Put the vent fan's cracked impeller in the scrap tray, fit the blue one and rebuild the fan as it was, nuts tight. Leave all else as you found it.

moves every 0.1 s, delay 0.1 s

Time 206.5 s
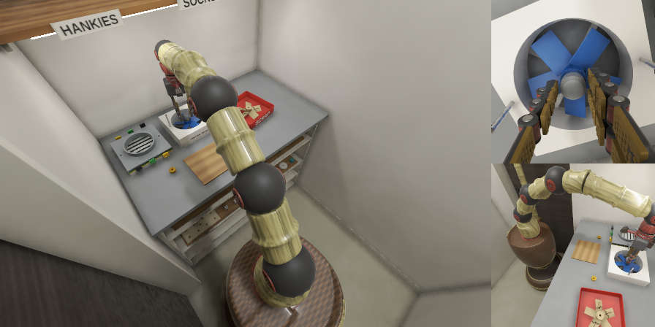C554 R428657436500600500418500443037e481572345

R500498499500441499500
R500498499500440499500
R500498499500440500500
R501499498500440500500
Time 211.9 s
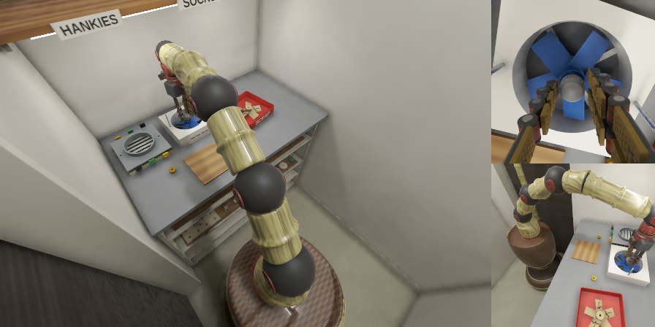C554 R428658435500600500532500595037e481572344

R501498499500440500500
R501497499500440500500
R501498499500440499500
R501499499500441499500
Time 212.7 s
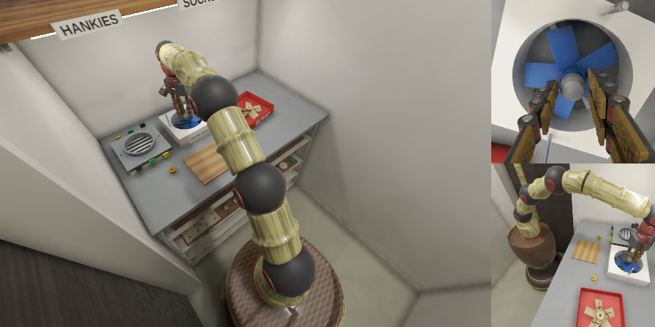C554 R428658436500600500403500523037e481571344

R500499499500441499500
R500498499500441500500
R500498499500440500500
R501498499501440500500
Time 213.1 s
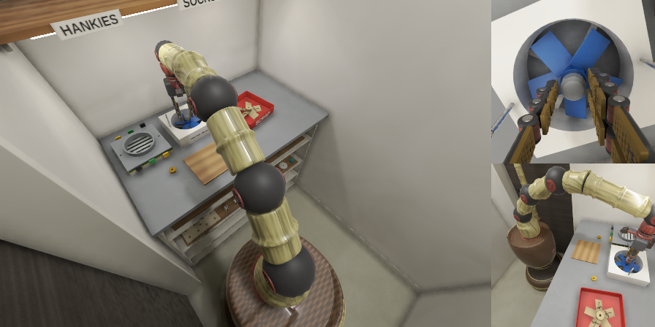C554 R428658436500600500417500444037e481572345

R500499499501440500500
R501499499500441500500
R500498499500441499500
R501498499500440499500
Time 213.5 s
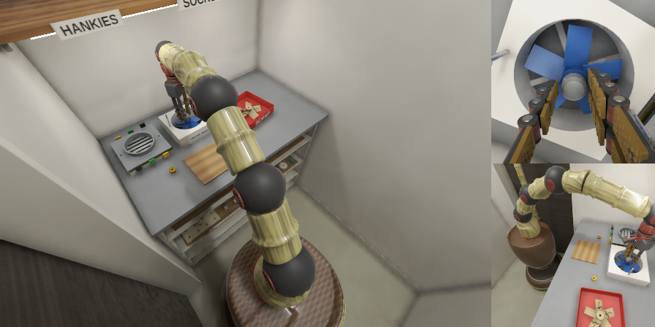C554 R428658436500600500485500401037e481572345

R500498498500440500500
R501498499500440500500
R501498499501441500500
R501499499501444500500
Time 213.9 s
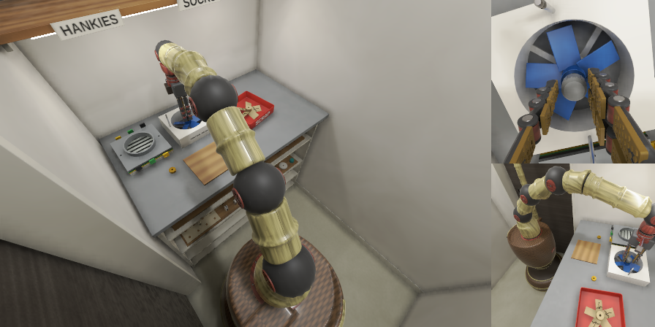C554 R428658436500600500563500423037e481572345

R500499498500463500500
hold
hold
R501498499
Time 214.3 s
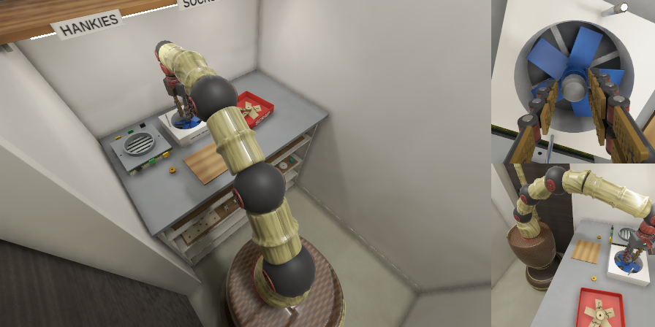C554 R428658435500600500590500456037e481572345

hold
R501498499500500500482
R501498499
R501498499500501500500
hold
R501498498501501500500
R501498498501502500500
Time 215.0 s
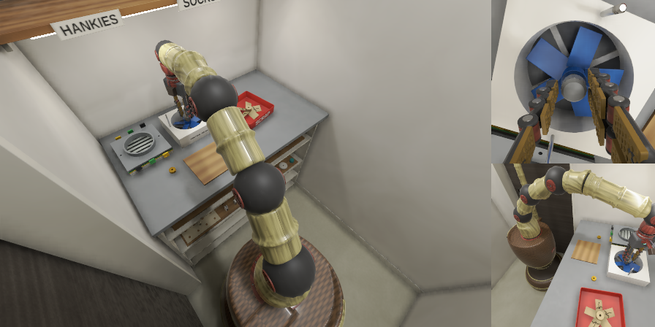C554 R428658435500600500589500455032e481571344

R501498499500515500500
R500498499500536500500
R500498499500552500500
R500498499500558501500
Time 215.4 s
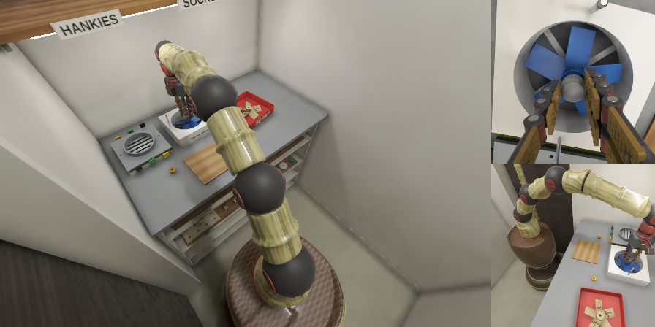C554 R428658435500600500571500429028e480571344

R500498499500559501500
R500498500500560501500
R500498500500560501500
R500498500501560501500
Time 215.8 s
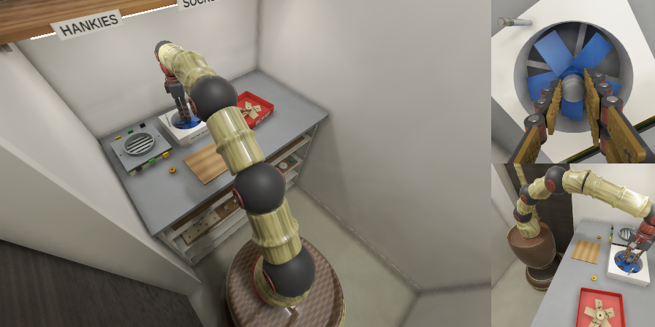C554 R428658435501600500496500400027e480572345

R500498500501560501500
R501498500501560501500
R501498500501560501500
R501498500501559501500
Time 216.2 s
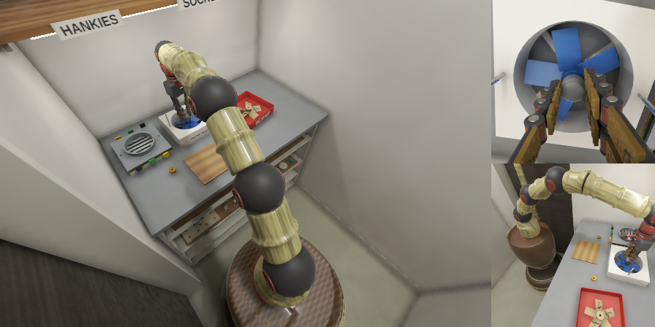C554 R428658435501600500424500436027e480572345

R501498500501559501500
R501498500501560501500
R501498500501560501500
R501498500501560501500
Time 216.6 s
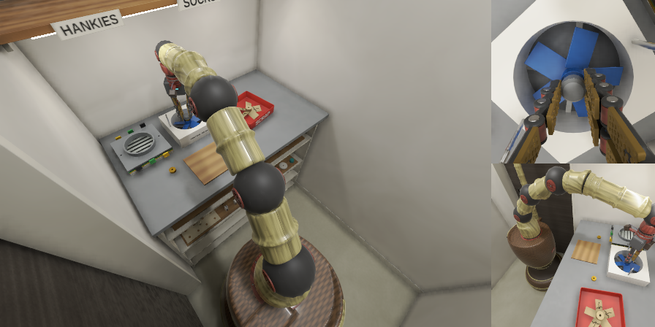C554 R428658435500600499401500513027e481572345

R501498500501560500500
R502498500501560500500
R502498500501560500500
R502498500501560500500
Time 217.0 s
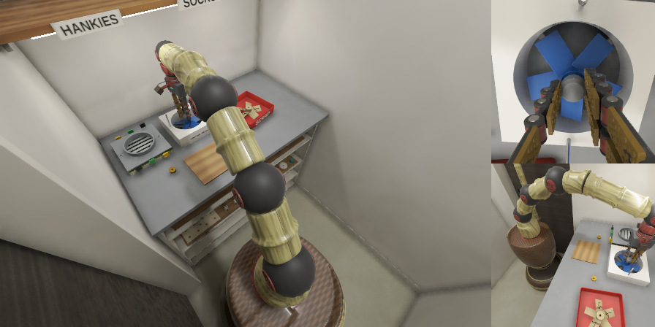C554 R428658435500600499442501582027e481572345

R502498500501560500500
R502498499501560500500
R502498499501560500500
R502498499501559500500
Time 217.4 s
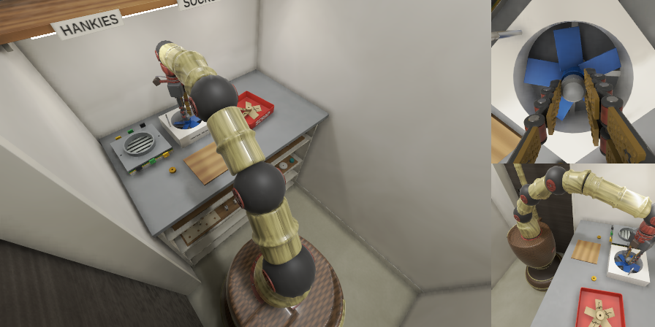C554 R428658435500600500522500598027e481571344

R502498499501547500500
R502498499501525500500
hold
hold
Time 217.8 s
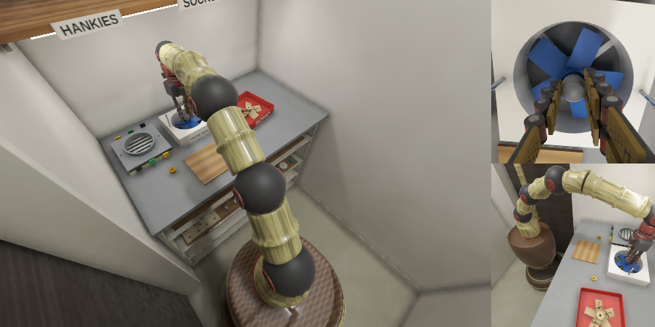C554 R428658435499600500568500573027e481571344

hold
R502498499500499499510
hold
R502498499500498499500
R502498499500494500500
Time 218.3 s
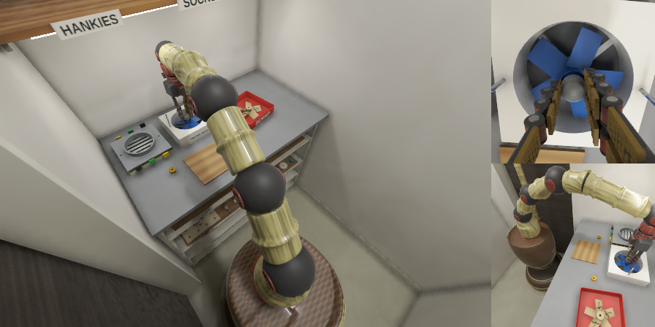C554 R428658435500600500568500573028e481571344

R501498499500475500500
R501499499501455500500
R500499499501443499500
R501498498500440499500
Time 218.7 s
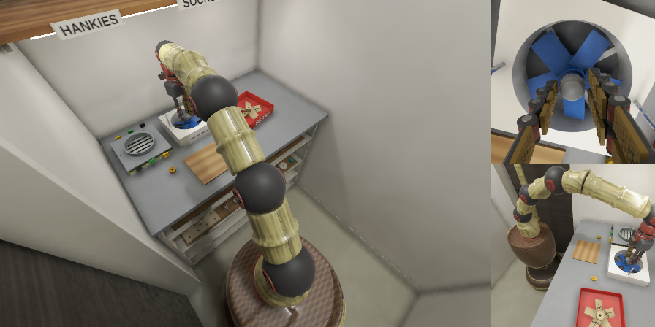C554 R428658435500600501532500595037e481571344

R501498499500440499500
R501498499500440500500
R501498499500441500500
R501498499500441500500
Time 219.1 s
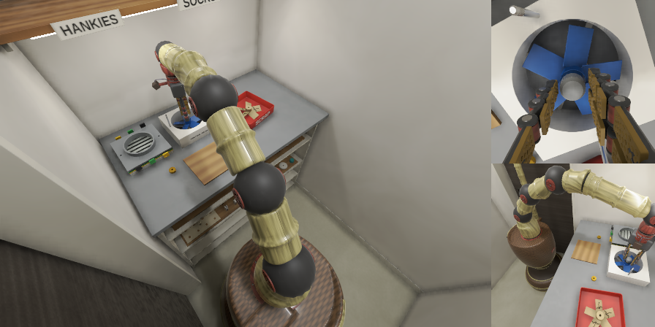C554 R428658435500600500451500587037e481571344

R501498499500440500500
R500499499500440499500
R500498499500440499500
R500499499500441499500
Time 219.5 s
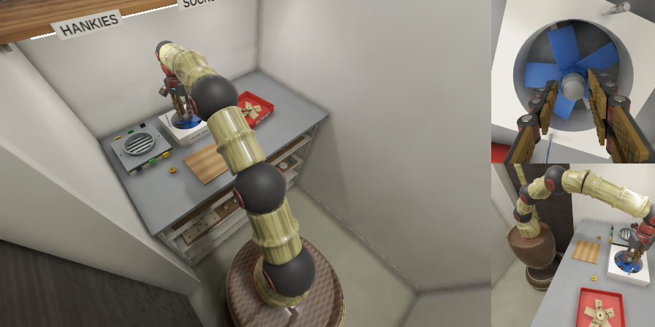C554 R428658435500600500403500523037e480571344

R501498500500441500500
R501498499500440500500
R501498499500440500500
R500499499500440500500
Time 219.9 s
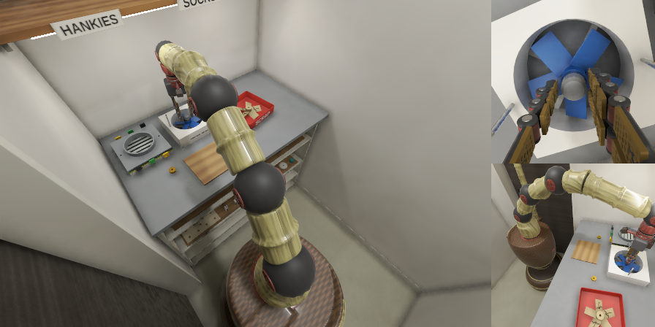C554 R428658435500600500417500444037e481571344

R500499499500441500500
R500498499500440499500
R501498499501440499500
R500498499501440500500
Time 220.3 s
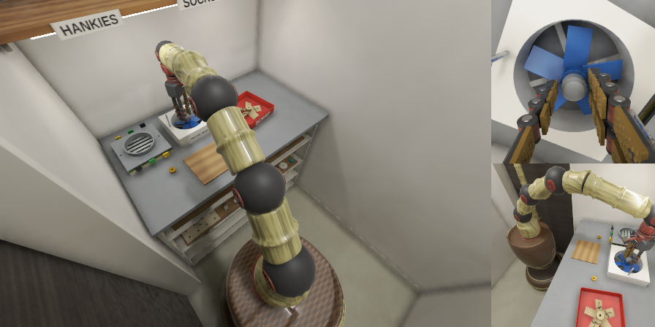C554 R428658436500600500486500401037e480572345

R501499498500441500500
R501498498500441500500
R501498499500440500500
R500498499500444500500
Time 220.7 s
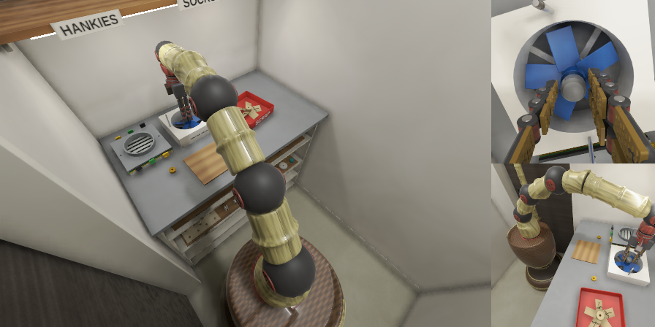C554 R428658435500600500563500422037e481571344

R500498499500464499500
R500499498500485500500
hold
hold
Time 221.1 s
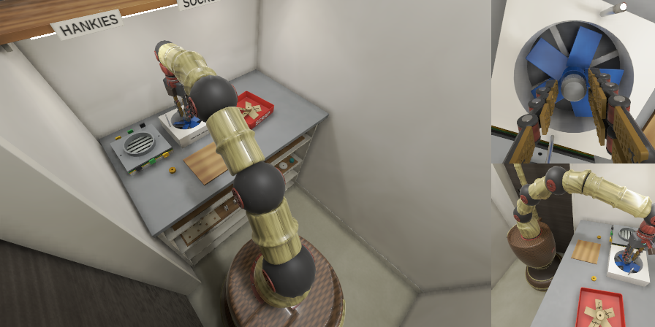C554 R428658435500600500590500456037e481572345

hold
R501498500501501500482
hold
hold
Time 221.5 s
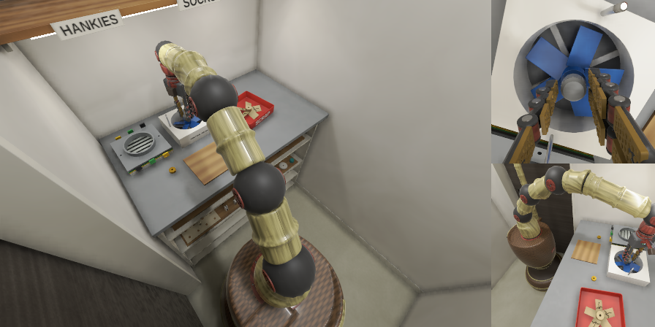C554 R428658436500600501589500455037e481571344

R501498498500501500500
R501498499500502500500
R501498499500505500500
R501498499500519500500
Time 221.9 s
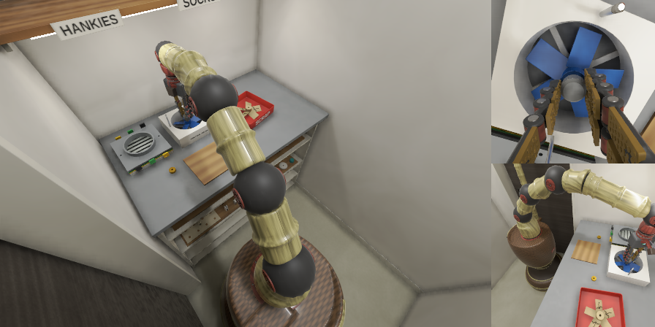C554 R428658435500600501589500454028e481571344

R501498499500535500500
R501498499500549500500
R501498499500556500500
R501498499500559501500
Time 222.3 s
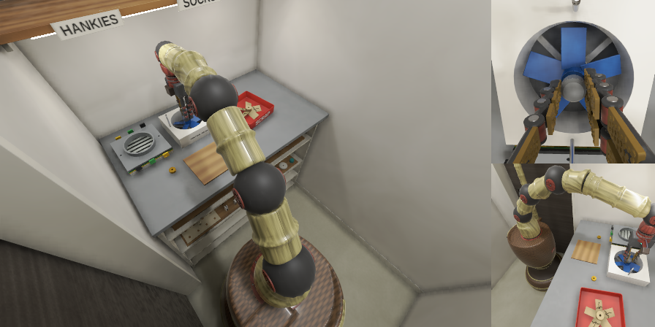C554 R428658435500600501554500416028e481571344

R500498499500560501500
R500498500500560501500
R500498500500560501500
R500498500500559501500
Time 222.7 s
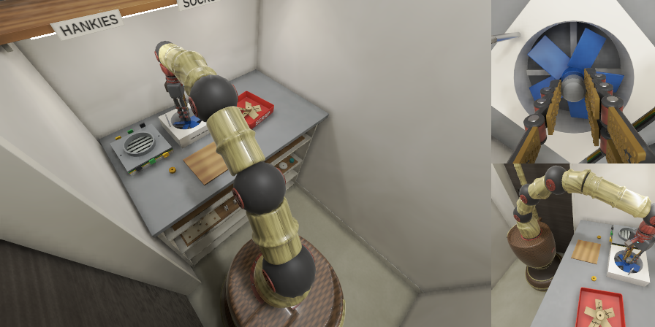C554 R428658436501600500475501403028e480572345

R501498500500560501500
R501498500500560501500
R501498500501560501500
R501498500501560501500
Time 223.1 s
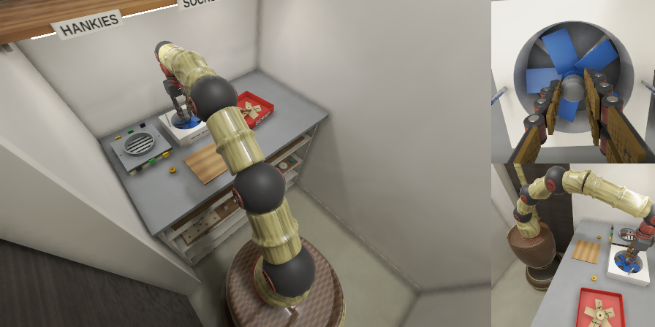C554 R429658435501600500411501453028e480572345

R501498501501559501500
R501498501501554501500
R501498501501547501500
R501498501501534501500
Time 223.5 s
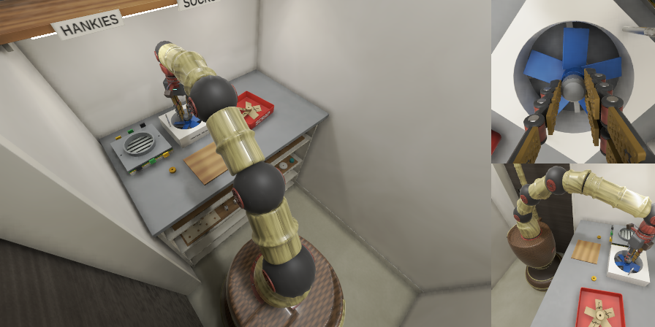C554 R428658435501600500404501529028e480572345

R502498501501522501500
R502498501501515501500
R502498501501514501500
R502498501501511501500
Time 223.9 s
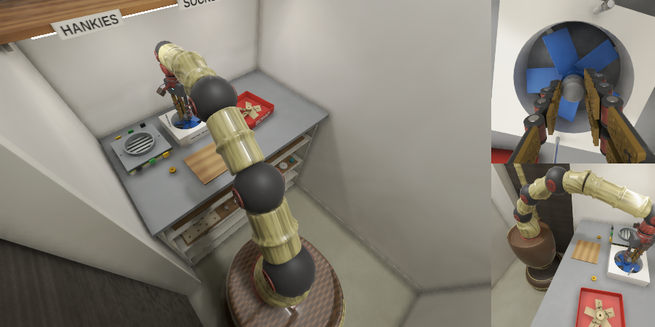C554 R428658435501600499416501555028e480572345

R502498501501508501500
R501498499500497500500
hold
hold
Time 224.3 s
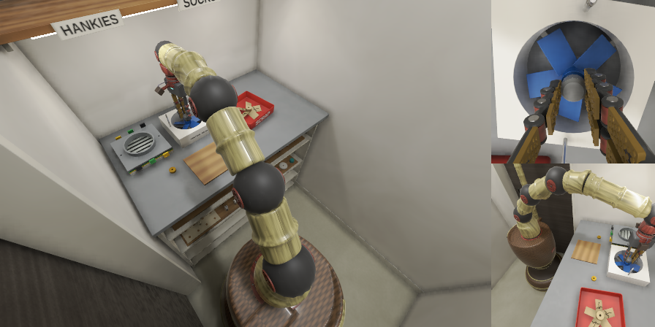C554 R428658435501600499421501561028e480572345

hold
hold
R501498499500499500514
hold
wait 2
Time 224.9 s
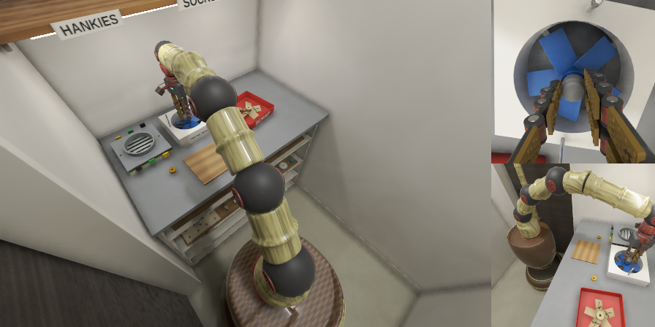C554 R428658435501600499420501560028e480572345

hold
R501499499
hold
hold
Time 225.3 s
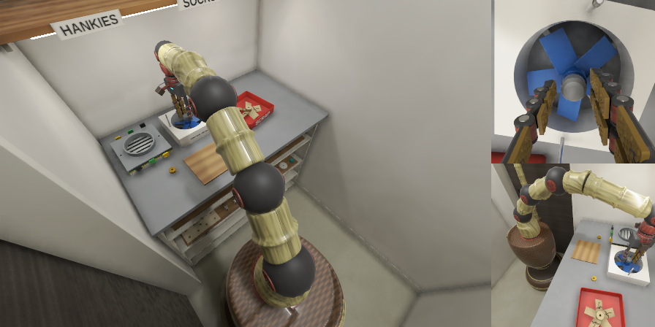C554 R428658435501600499420501559042e480572345

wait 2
R501488499
R500477498500498500500
R498462494501493500500
R495456489500485500500
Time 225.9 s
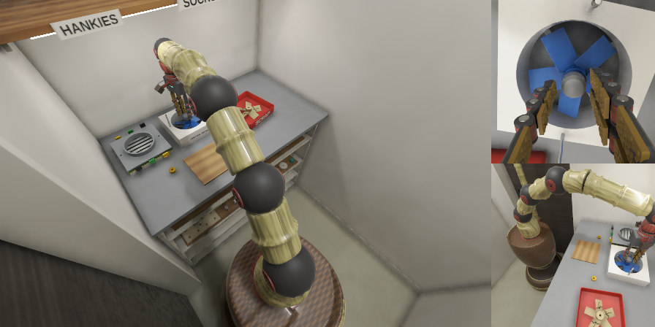C554 R428653435501600499419501558042e481570344

R489458482500472501500
R484470475500461500500
R480484470500455500500
R480492469500452500500
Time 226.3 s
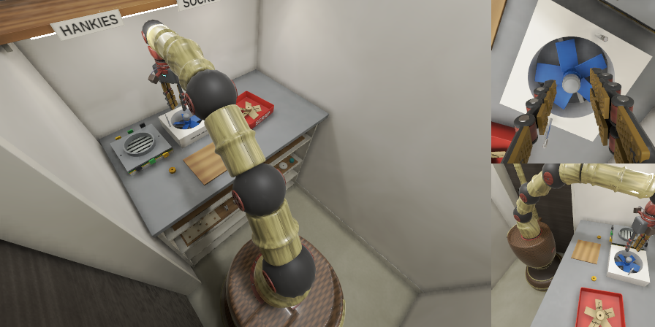C554 R423639428501600500402501520042e479564337

R480498470499451500500
R480498470500451500500
R480500470500451500500
R480500470500451500500
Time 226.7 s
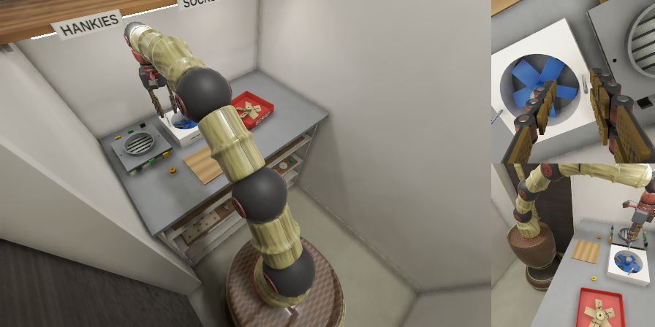C554 R415638416501600500411501454042e478559330

R481503470499451500500
R480507470499451500500
R481511470499451500500
R480514471500451501500
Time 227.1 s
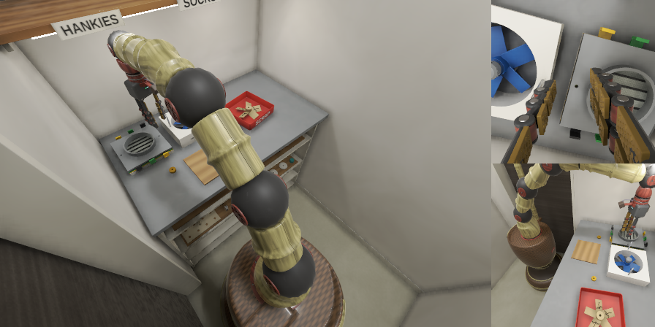C554 R406641404501600500461500408042e475557324

R480519470500451501500
R481522471500451501500
R482521472500453500500
R484519475500457500500
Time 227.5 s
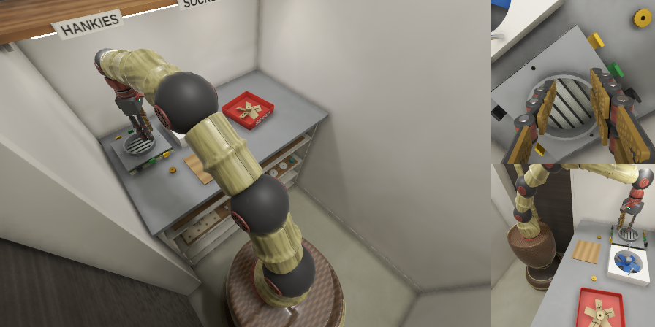C554 R398649393500600500528500404042e472557320

R487514481500468500500
R492509487500478501500
R498504493500489501500
hold
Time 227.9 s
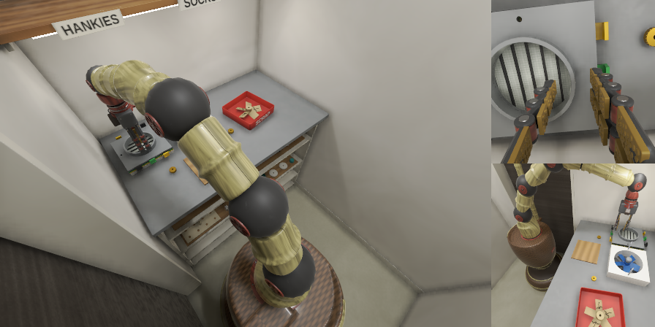C554 R393655386500600500564500423042e470557317

R501497500
hold
hold
hold
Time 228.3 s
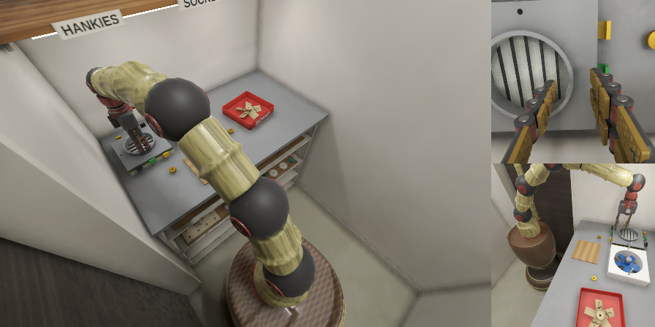C554 R393655385500600500565501424042e470557317

hold
hold
hold
R502498500
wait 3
R501504501500500500479
R500511502
R501518502499500499500
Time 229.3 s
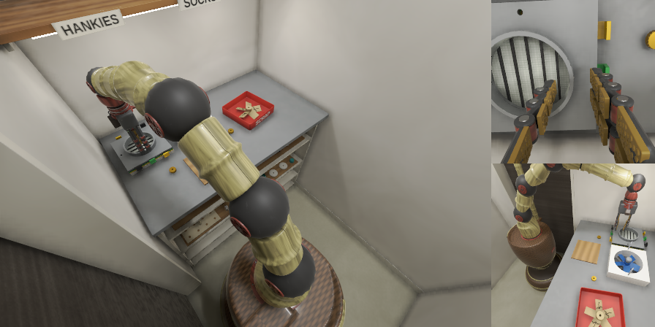C554 R393656386500600501565501424042e469558318

R501518501
R501515500500500500500
R501509499
R502503499
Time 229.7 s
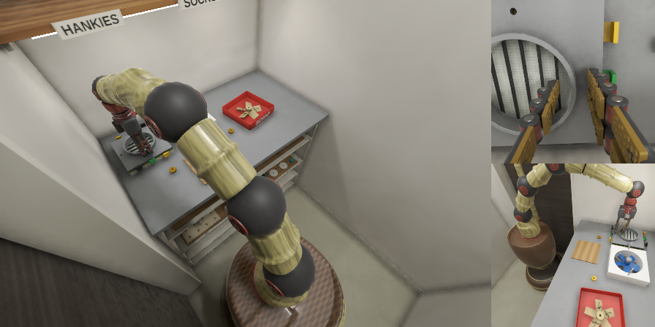C554 R393663386500600500565500424027e468560319

hold
hold
hold
R501499500500500500479
hold
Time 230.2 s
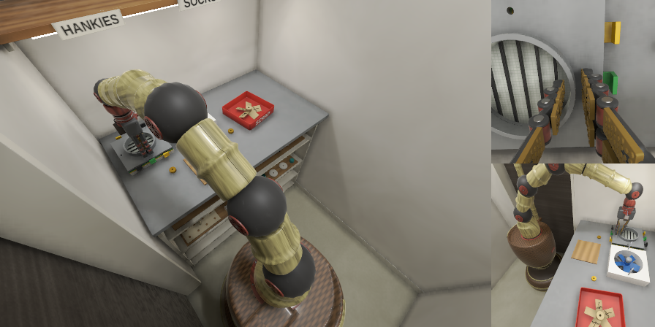C554 R393664386500600500565500424021e468560319

hold
hold
hold
hold
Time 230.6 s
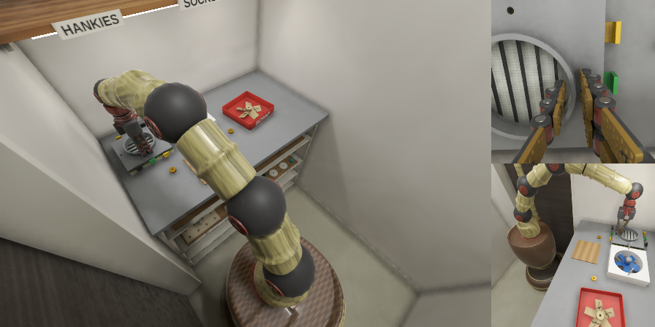C554 R393664386500600500565500424011e468560319

hold
hold
hold
hold
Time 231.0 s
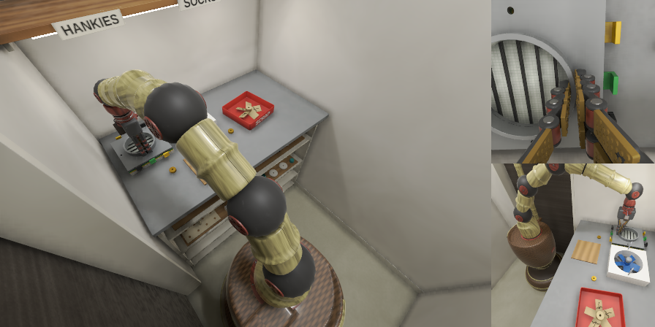C554 R393664386500600500565500424005e468560319

hold
hold
R501493500
R501484500
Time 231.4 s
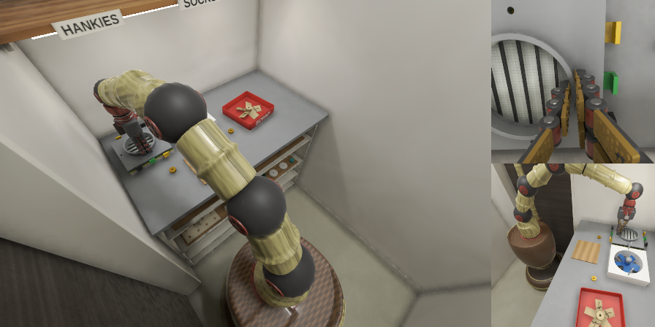C554 R393664386501600500565500424005e468560319

R502472500
R503463501
R506455503
R510451507
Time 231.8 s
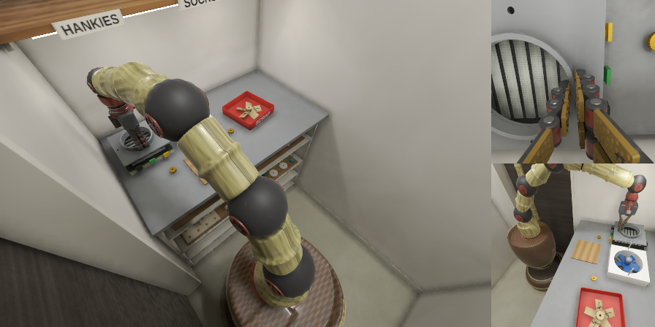C554 R393651386500600500565500424005e470557318

R518454513
R526463520500500501500
R534478527
R540489533
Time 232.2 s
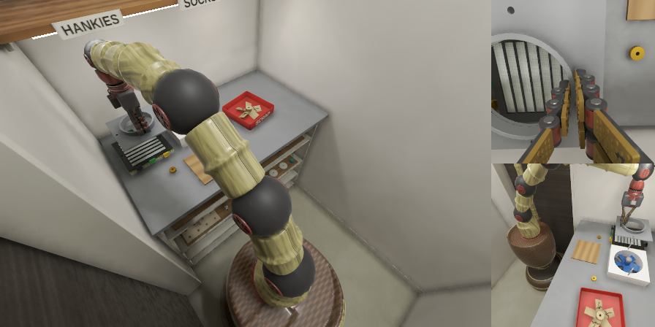C554 R402637394499600500565500424005e476553319

R544497535
R545498535501501501500
R545498535
R545497535501500501500
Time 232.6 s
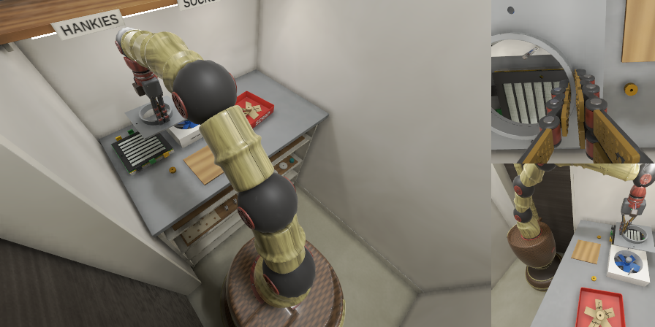C554 R419637408498600499564501424005e483552324

R543498535
R540498533
R533498527
R524498518
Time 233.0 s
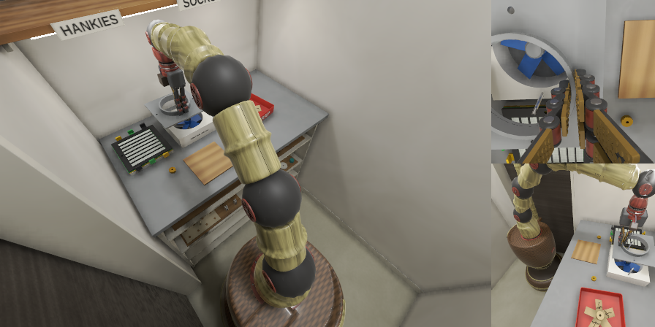C554 R435637421498600499565501424005e489554330

R514498509
R506497503501500501500
hold
R500498499
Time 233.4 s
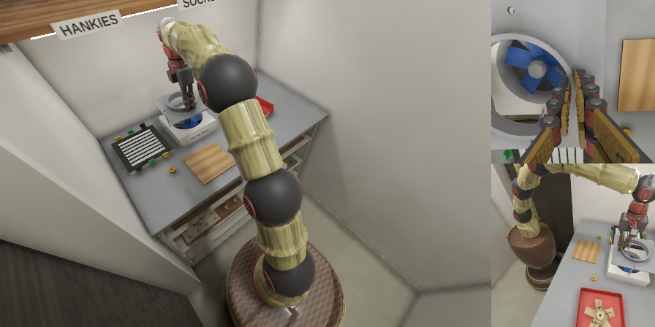C554 R439636424497600500565502424005e491554331

hold
hold
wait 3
R500498498
hold
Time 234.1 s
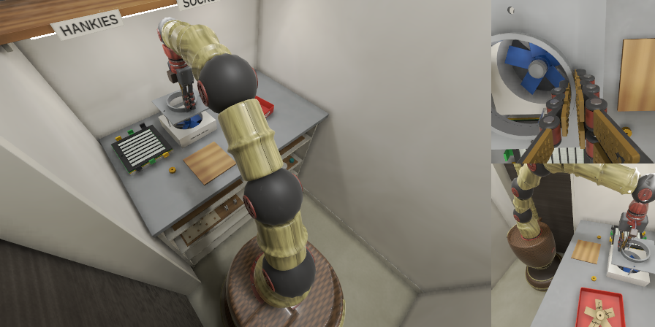C554 R439637424497600500565501424005e491554331

R500497498501500500500
hold
hold
hold
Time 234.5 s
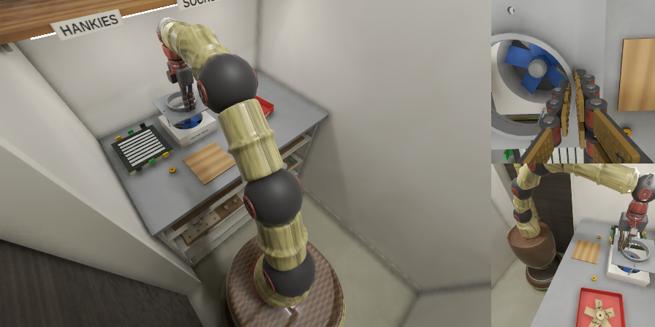C554 R438637423498600500565502424005e491554331

R500499499
hold
R501500499501499500500
R501501500
